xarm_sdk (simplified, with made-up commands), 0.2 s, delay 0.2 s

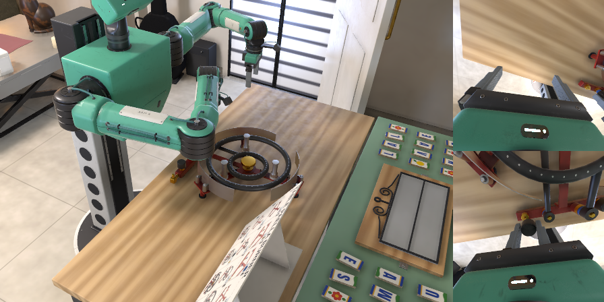R 311 149 101, 1 -2 -100, 0 -100 2, 31. L 343 458 172, 0 0 -100, 18 -98 0, 110. Base. Camera 968 -973 1006, -36 70 -62, 88 48 3
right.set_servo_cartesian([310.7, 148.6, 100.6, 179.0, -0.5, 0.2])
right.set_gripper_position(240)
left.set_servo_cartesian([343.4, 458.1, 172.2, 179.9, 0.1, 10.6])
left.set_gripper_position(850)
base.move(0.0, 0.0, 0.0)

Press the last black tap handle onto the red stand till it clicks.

right.set_servo_cartesian([312.9, 158.1, 72.8, 179.4, -0.9, 0.2])
right.set_gripper_position(166)
left.set_servo_cartesian([343.5, 457.3, 172.6, 179.9, 0.1, 10.6])
base.move(-0.1, 0.1, 0.0)
